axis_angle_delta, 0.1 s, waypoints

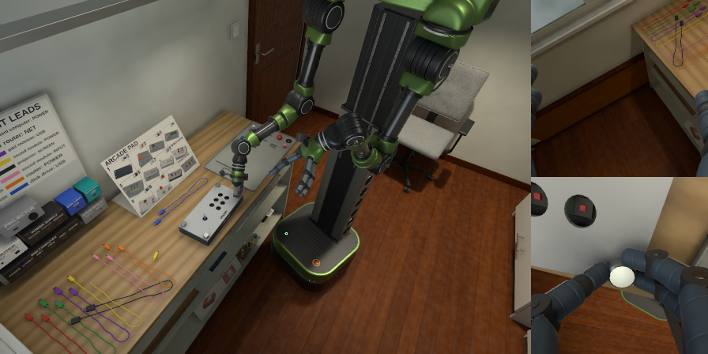R 499 -202 61, 0 0 -100, -75 -66 0, 13, tips 0 -16 144, 12 10 144, -12 18 146. L 598 164 522, 85 5 -53, -16 -93 -34, 126, tips 0 75 145, 12 -75 147, -12 -74 146. Base. Camera 1092 574 1184, -49 -50 -72, -76 65 7

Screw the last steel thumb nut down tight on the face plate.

right position: -0.3 0.2 0.2; rotation: 0.82 -0.27 0.50 0.2; gripper: 0.1; thumb: 0.0 0.2 -0.1; index: 0.0 0.0 0.0; middle: 0.0 -0.2 -0.1
left position: 0.0 0.1 0.0; rotation: -0.65 0.25 -0.72 0.5; thumb: 0.0 -0.1 0.0; index: 0.0 0.0 0.0; middle: 0.0 0.0 0.0
base: -0.1 0.0 0.0
